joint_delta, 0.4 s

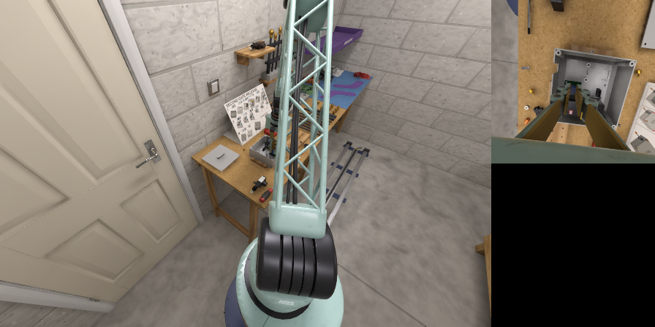R joints 57 49 110 0 21 33, 422 -613 887, 0 0 -100, 100 1 0, 14. Torso joints 223. Base. Head -51 47. Camera 31 149 1652, 43 -53 -73, -77 -63 0

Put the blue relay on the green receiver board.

R501500500500500500514 B500500500
